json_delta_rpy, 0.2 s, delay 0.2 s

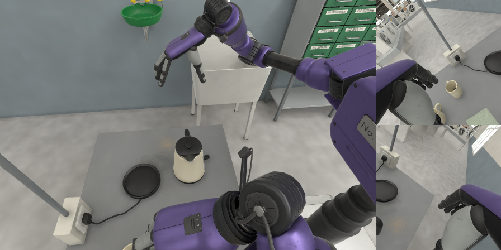R 737 -530 354, 0 0 -100, 100 0 0, 168, tips 26 -19 216, 37 182 218, 7 183 219, -22 184 213, -49 181 180. L 775 145 305, 0 -1 -100, -100 0 0, 168, tips 26 19 216, 37 -182 218, 7 -183 219, -22 -184 213, -49 -181 180. Camera 766 302 938, -4 -68 -73, -100 8 -2

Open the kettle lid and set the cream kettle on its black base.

{"right": {"position": {"x": 0.0, "y": 0.1, "z": 0.7}}, "left": {"position": {"x": -0.1, "y": 0.0, "z": 0.8}}}
